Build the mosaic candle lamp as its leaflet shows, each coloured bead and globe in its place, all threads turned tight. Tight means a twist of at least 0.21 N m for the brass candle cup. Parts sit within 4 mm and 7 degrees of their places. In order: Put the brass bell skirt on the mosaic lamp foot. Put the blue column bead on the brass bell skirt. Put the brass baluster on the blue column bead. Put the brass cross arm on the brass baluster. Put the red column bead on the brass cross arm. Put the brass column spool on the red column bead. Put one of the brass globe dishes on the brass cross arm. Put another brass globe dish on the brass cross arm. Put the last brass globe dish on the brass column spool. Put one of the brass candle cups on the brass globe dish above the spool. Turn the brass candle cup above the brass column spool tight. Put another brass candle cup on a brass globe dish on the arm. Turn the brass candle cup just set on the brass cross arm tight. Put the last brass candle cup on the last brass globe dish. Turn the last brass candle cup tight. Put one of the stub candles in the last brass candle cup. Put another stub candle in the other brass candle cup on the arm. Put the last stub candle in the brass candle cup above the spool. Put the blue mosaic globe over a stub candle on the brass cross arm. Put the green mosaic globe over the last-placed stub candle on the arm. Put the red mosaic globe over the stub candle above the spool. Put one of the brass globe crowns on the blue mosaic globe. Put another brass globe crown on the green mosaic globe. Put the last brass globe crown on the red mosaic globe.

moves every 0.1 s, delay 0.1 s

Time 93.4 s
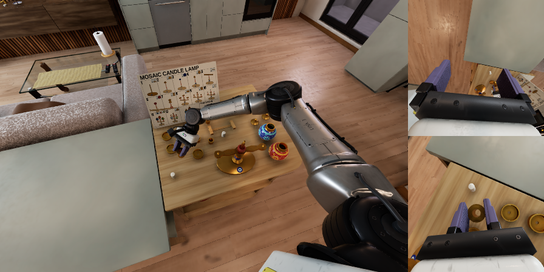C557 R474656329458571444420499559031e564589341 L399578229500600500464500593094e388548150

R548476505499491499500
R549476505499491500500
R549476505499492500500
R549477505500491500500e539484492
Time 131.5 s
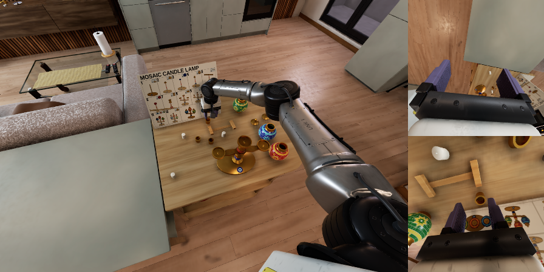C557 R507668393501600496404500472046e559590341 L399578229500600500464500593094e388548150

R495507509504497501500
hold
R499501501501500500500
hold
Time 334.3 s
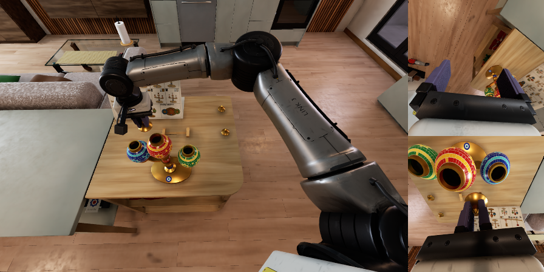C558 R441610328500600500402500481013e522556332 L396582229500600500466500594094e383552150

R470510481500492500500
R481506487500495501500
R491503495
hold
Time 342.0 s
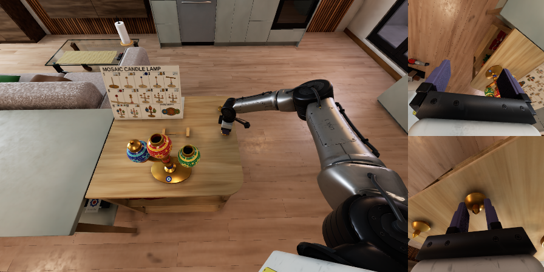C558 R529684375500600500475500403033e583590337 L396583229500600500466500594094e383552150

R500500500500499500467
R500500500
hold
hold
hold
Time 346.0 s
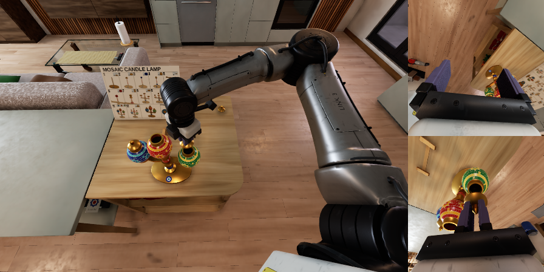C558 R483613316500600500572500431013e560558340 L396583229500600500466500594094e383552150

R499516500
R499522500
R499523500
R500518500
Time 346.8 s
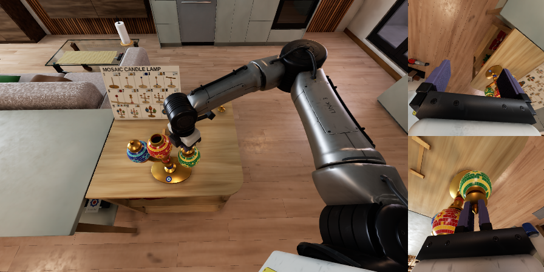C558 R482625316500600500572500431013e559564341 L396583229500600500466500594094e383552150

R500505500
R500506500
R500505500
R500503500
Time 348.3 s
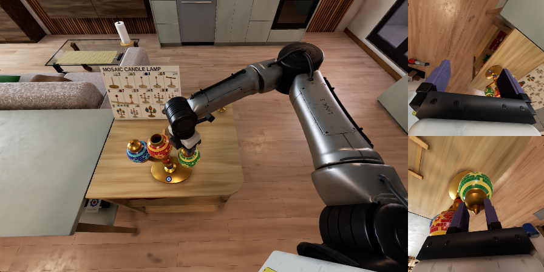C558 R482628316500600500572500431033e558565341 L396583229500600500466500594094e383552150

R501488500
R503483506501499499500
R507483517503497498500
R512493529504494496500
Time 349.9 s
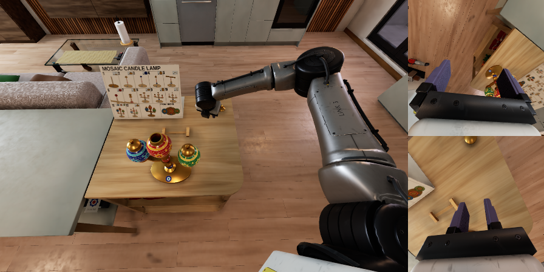C558 R507643373514592537594499465033e574569341 L396582229500600500466500594094e384552150

R519521547510490498500
R518521547510490498500
R519523547510490498500
R518522547511490499500
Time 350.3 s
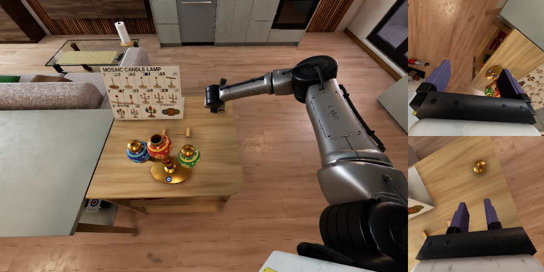C558 R516655395511584553598499481033e575576340 L396583229500600500466500594094e383552150

R517521547511490499500
R516520544510490500500
R515519541509491500500e490515499
R513515533508493500500
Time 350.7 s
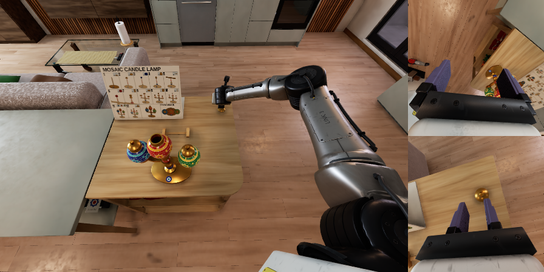C558 R524664415504575566600500495033e572583340 L396583229500600500466500594094e383552150

R507509522506495501500
R504506512503497501500
hold
hold
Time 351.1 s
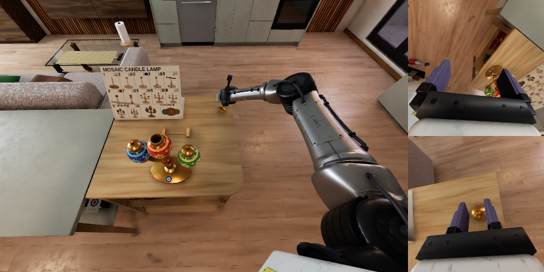C558 R528668423499571571600500501033e570587340 L396583229500600500466500594094e383552150

hold
hold
hold
R499508500
R498517499
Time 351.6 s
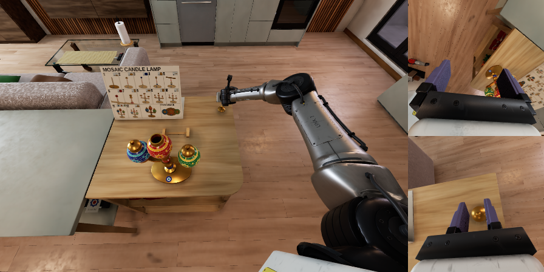C558 R527668423499571571600500501033e570588340 L396583229500600500466500594094e383552150

R496525498
R497528499
R498524499
R500516500
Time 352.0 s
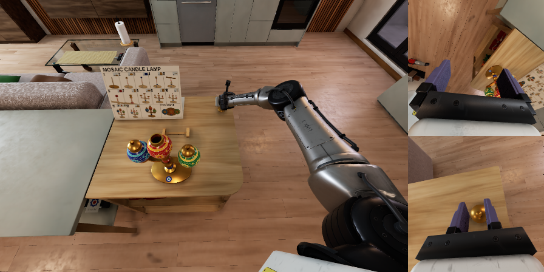C558 R526677423499571571600500501033e565594339 L396583229500600500466500594094e383552150

R500508500
R500503500
hold
R500500500500500500467
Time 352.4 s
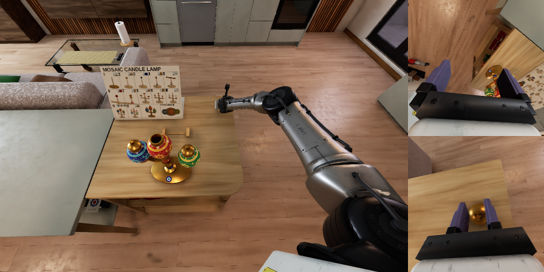C558 R526682423499571571600500501033e563597338 L396583229500600500466500594094e383552150

hold
hold
hold
hold
hold
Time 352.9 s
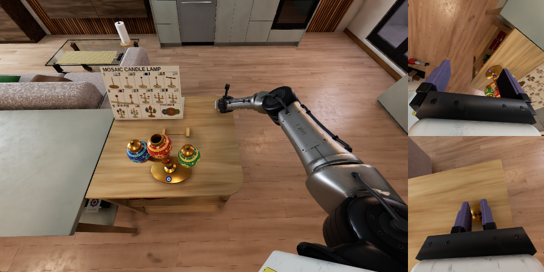C558 R526682423499571571600500501014e563597338 L396583229500600500466500594094e383552150

hold
hold
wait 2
R500492500
R500482499500499500500
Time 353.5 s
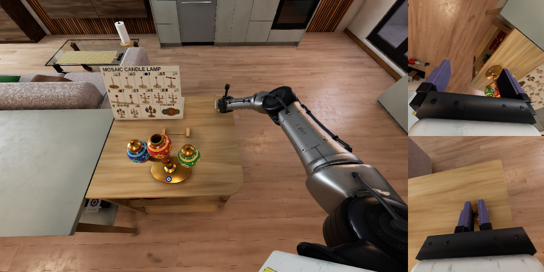C558 R526681423499571571600500501013e563596338 L396583229500600500466500594094e383552150

R497469495500497500500
R493462489500494500500
R486463477500490500500
R480468466500485500500e529473500
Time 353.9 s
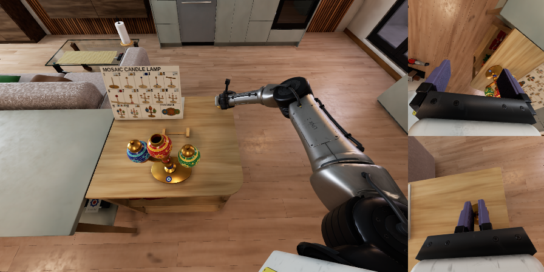C558 R524668419495570571600500508013e574585340 L396583229500600500466500594094e383552150

R475472459500482500500e526475498
R475473458499481500500e523479497
R474473458499481500500e524488495
R474473457500481500500e522492495
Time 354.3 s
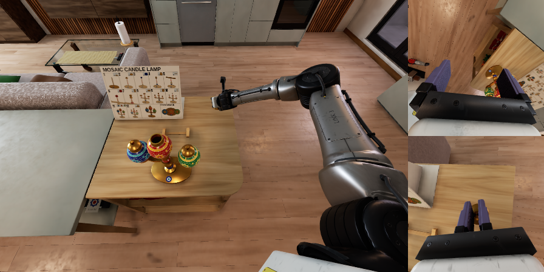C558 R513655402477571567594500533013e585577338 L396583229500600500466500594094e383552150

R474473457500481500500
R474473457500481500500
R474473458500481500500
R475473456499480500500
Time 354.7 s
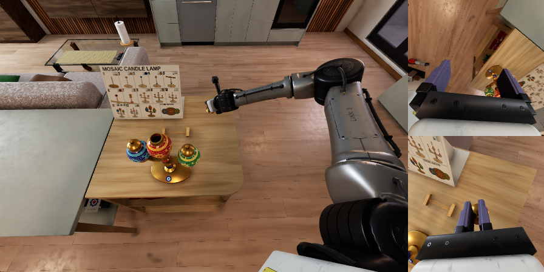C558 R503643384460570559582499557013e591571337 L396582229500600500466500594094e383552150

R475473456499480500500
R475473456500481500500
R474473456500481500500
R475473456499481500500
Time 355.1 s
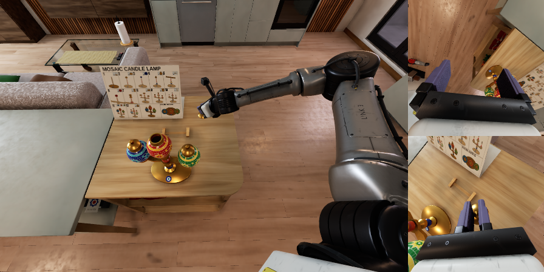C558 R493633368447571547565499576013e592567336 L396582229500600500466500594094e383552150

R475473456499481500500
R476473456500481500500
R476473456500481500500
R476473456500481500500e485485502
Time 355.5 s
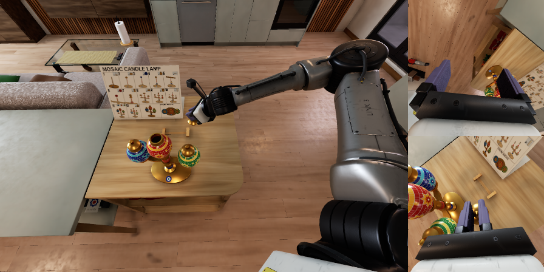C558 R482620346435571528539499592013e588559337 L396582229500600500466500594094e383552150

R476473456499481500500e483484502
R477473457499481501500
R479476461500483500500
R482479466500486500500
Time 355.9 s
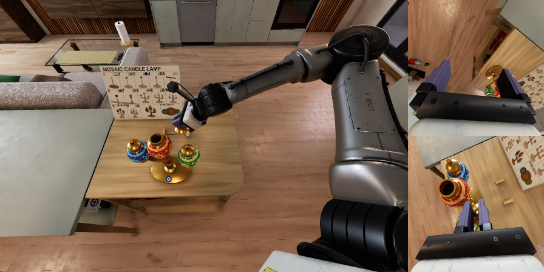C558 R473610330430571511515500599013e582554337 L396583229500600500466500594094e383552150

R487485476500490500500
R493491485500493500500
R497495493
hold
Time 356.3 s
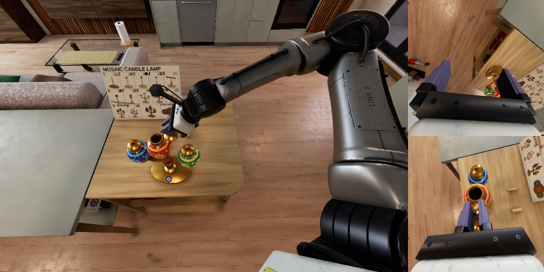C558 R467603319430571499498499600013e576548337 L396583229500600500466500594094e383552150

hold
hold
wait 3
R494501500500500499500
R487503500500500498500
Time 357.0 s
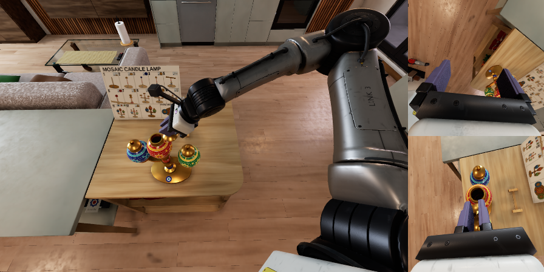C558 R466603319430571499498500600013e575547337 L396583229500600500466500594094e383552150

R480503500500500497500
R477503500500500496500
R477504500500500496500
R480504501500500497500
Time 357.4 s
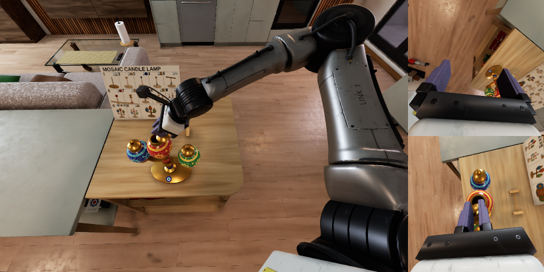C558 R458604319433575499498500600013e563545338 L396583229500600500466500594094e383552150

R488504501500500498500
R496504500
R500504500
R500504500
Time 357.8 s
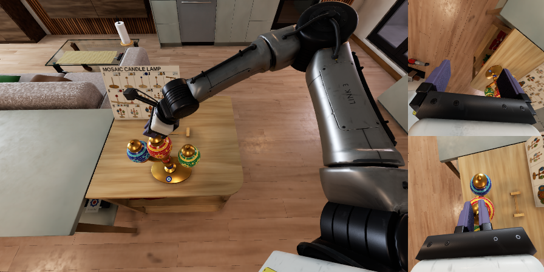C558 R454606319435576499498500600013e559545338 L396583229500600500466500594094e384552150

R500505500
R501507500
R501509500
R501508500e497500500
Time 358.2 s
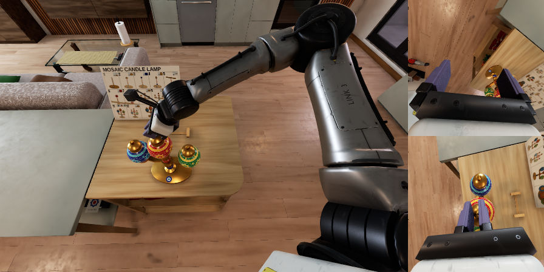C558 R453607319435576499498500600013e559546338 L396583229500600500466500594094e384552150

R501505500e498499500
hold
hold
hold
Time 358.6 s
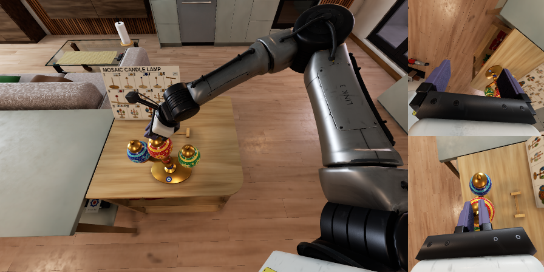C558 R453608319435576499498500600013e558546338 L396583229500600500466500594094e383552150

hold
R500501500500500501500
R500495500500500503500
R502488500500500505500
R507483500500500506500
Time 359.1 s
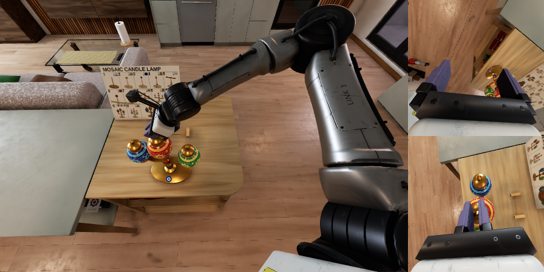C558 R453607319433574499498500600013e559546338 L396583229500600500466500594094e383552150

R520488500
R532496500
R530500500
R520501499
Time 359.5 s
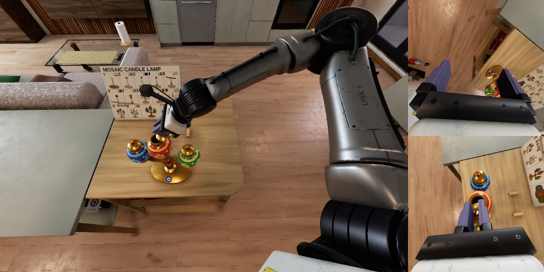C558 R464603319429571499498500600013e573548338 L396583229500600500466500594094e383552150

R508500499500500500500
R502500500
hold
hold
hold
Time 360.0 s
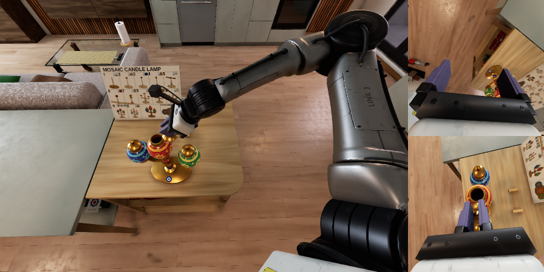C558 R467603319429571499498500600013e576548337 L396583229500600500466500594094e383552150

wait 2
R494500500500500499500
R487501500
R480501500500500498500
R477502500500500497500
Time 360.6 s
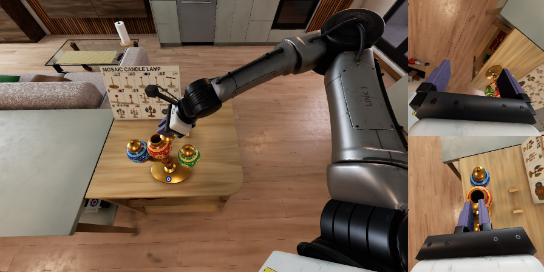C558 R463603319430572499499500600013e570547338 L396583229500600500466500594094e383552150

R477502501500500497500e471491499
R480502501500500498500
R488502500
R496504500500500499500
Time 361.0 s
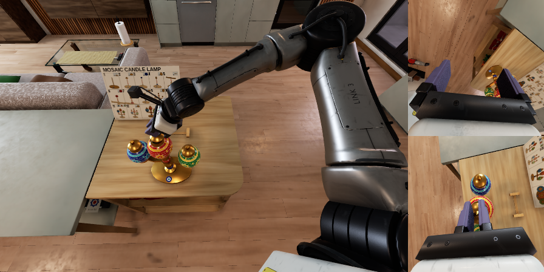C558 R454604319433574499498500600013e560545338 L396583229500600500466500594094e383552150

R500504500
R500504500
R500504500
R500505500
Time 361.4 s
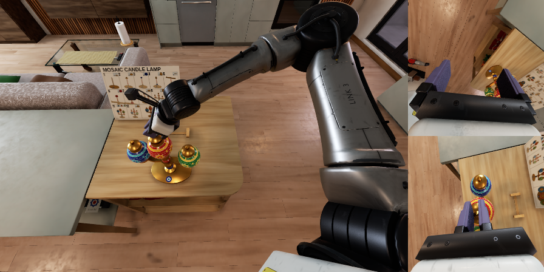C558 R453606319434575499498500600013e559545338 L396583229500600500466500594094e383552150

R500505500
R500505500
hold
R500502500
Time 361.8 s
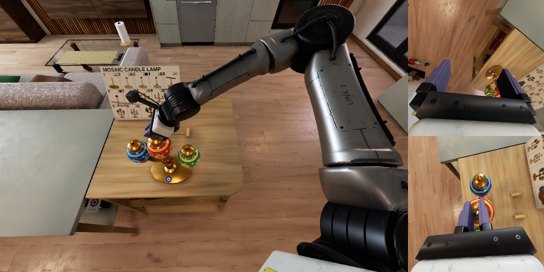C558 R453608319434575499498500600013e559547338 L396583229500600500466500594094e383552150

hold
hold
hold
R500501500500500500520
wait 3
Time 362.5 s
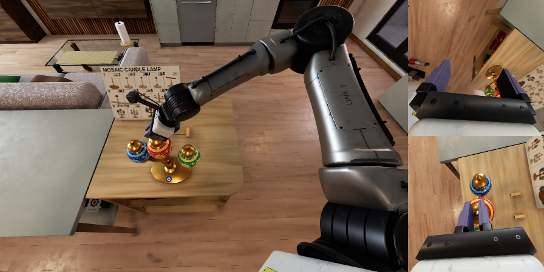C558 R453608319434575499498500600017e559547338 L396583229500600500466500594094e383552150

hold
hold
R502496500
R504491500
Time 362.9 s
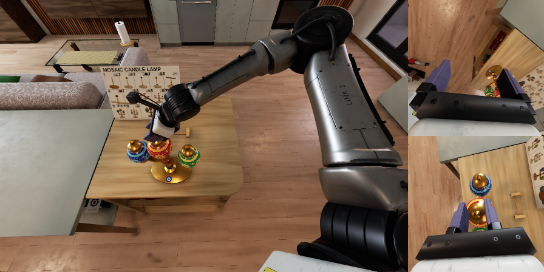C558 R453608319434575499498500600033e559547338 L396583229500600500466500594094e383552150

R503484503500500500537
R498476506
R488475511
R474480516
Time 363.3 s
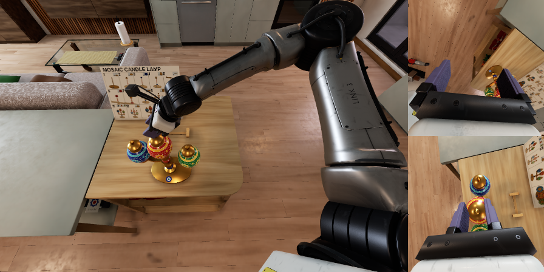C558 R454602320434575499498500600034e561544337 L396583229500600500466500594094e383552150

R466486519
R464489520e470500497
R470492517e474500497
R479493511
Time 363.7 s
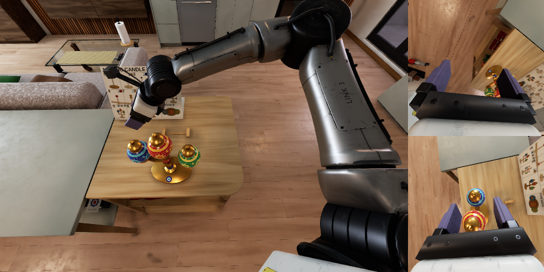C558 R440595329434575498498500600070e549543336 L396583229500600500466500594094e383552150

R489496506
R496499503
R499500501
hold
